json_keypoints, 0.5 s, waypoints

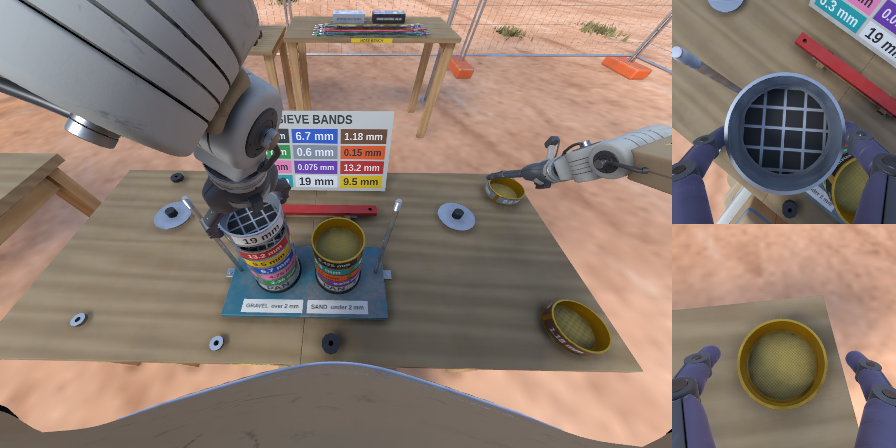R 625 -539 73, 63 -12 -77, -17 -98 1, 120, tips 0 -69 146, 0 68 147. L 335 148 249, 31 27 -91, 64 -76 0, 101, tips 0 60 147, 0 -57 147. Base. Camera 98 -1 545, 59 1 -80, 2 -100 0
{"right": {"points": [549.8, -525.2, 165.9, 637.1, -470.3, 72.8, 612.8, -608.2, 74.1], "thumb": [0.0, -68.8, 146.3], "index": [0.0, 67.8, 147.0]}, "left": {"points": [298.0, 116.2, 358.1, 374.2, 102.0, 248.4, 296.4, 194.4, 248.9], "thumb": [0.0, 60.0, 146.7], "index": [0.0, -57.4, 147.1]}, "base": [0.0, 0.0, 0.000]}

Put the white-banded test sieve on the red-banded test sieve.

{"right": {"points": [551.3, -526.5, 128.5, 638.5, -471.6, 35.4, 614.3, -609.4, 36.6], "thumb": [0.0, -69.5, 146.3], "index": [0.0, 67.6, 147.1]}, "left": {"points": [297.3, 116.6, 341.4, 368.9, 108.0, 231.7, 300.4, 189.3, 232.2], "thumb": [0.0, 40.6, 147.8], "index": [0.0, -27.5, 146.3]}, "base": [0.2, 0.0, 0.000]}
